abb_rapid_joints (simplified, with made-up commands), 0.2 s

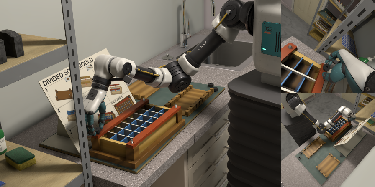R joints 21 35 98 41 -82 -7, 521 -395 111, -1 -1 -100, 98 21 -1, 31, tips 15 23 124, 24 70 126, 7 70 125, -10 40 65, -22 40 58. Torso joints 451. Base. Camera 1320 733 815, -62 -69 -39, -73 68 -6
MoveAbsJ [21.4,35.1,98.0,41.0,-81.7,-6.5], v10, fine, tool0;
g_MoveTo 31.5;
Set_thumb [15.4,23.3,124.1];
Set_index [23.9,69.7,125.6];
Set_middle [6.8,70.0,125.2];
Set_ring [-10.2,40.0,64.7];
Set_little [-22.1,40.0,58.0];
Set_torso [451.1];
Set_base [0.0,0.0,0.0];

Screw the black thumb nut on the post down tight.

MoveAbsJ [28.1,38.1,88.0,60.4,-87.1,-35.7], v400, fine, tool0;
g_MoveTo 31.1;
Set_thumb [15.2,23.6,124.1];
Set_index [23.9,70.2,125.5];
Set_middle [6.0,70.5,125.1];
Set_ring [-10.2,40.2,65.2];
Set_little [-21.9,40.0,58.4];
